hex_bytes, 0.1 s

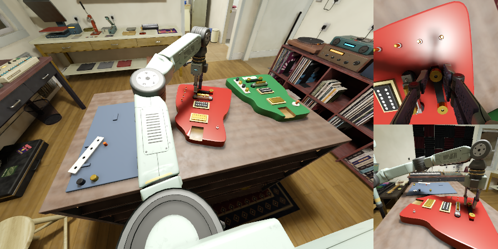R 58 391 639, 0 100 0, 36 0 93, 30. Base. Head -14 48. Camera 466, 0 74 67, 100 0 0

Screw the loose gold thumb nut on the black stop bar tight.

8008008008008007F1C01800800800800800
